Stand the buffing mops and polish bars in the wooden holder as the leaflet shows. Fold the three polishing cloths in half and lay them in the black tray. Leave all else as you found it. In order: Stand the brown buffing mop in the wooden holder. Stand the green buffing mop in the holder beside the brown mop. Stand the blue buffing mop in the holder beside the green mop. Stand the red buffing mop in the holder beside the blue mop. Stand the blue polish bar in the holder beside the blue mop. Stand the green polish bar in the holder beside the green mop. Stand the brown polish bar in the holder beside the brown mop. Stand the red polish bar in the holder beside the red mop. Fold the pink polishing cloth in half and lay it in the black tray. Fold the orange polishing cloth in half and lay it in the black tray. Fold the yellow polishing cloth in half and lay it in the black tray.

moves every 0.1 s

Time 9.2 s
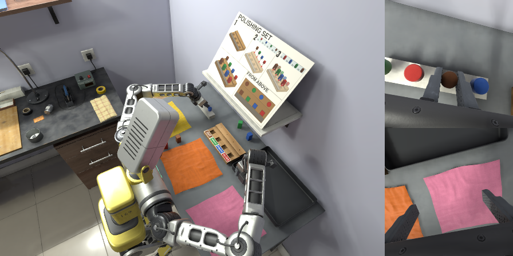C551 R554731357500600500547500412110e536688288 L522764508551582527548499412024e422720487

hold
hold
L500493500
L500485500
L500480500
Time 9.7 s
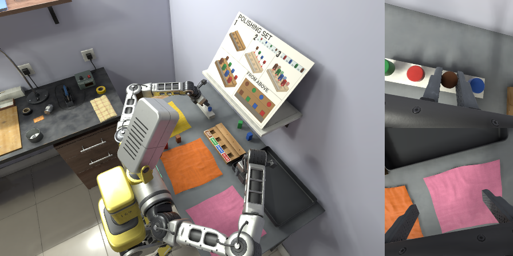C551 R554731357500600500547500412110e536688288 L522761508551582527548499412024e422719487

L500480499
L497483493
L494487485
L494492478
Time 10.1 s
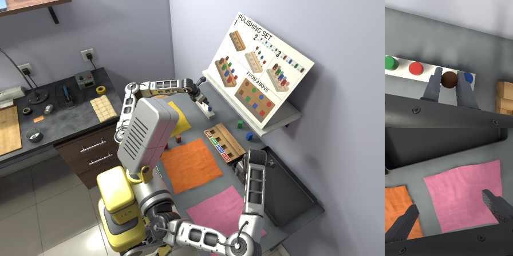C551 R554731357500600500547500412110e536688288 L520753504551582527548499412024e421717487

L498495473
L505497472
L511499473
L514500474e518493499
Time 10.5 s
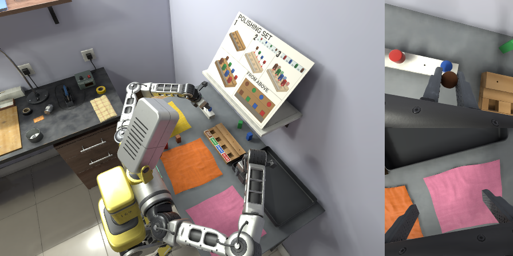C551 R554731357500600500547500412110e536688288 L523752492551582527548499412024e423717487

L515501474
L516500475
L518501476
L519501478
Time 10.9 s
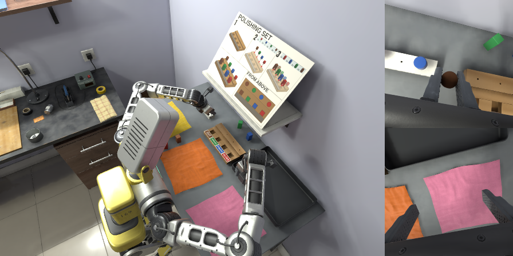C551 R554731357500600500547500412110e536688288 L530752481551582527548499412024e432714486

L519502480
L519502481
L519502482
L517502484
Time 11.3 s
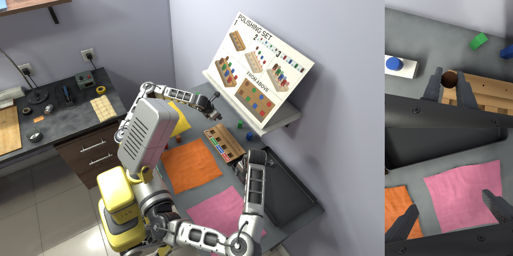C551 R554731357500600500547500412110e536688288 L538753473551582527548499412024e442714484

L514503485
L512504486
L510505488
L506503493
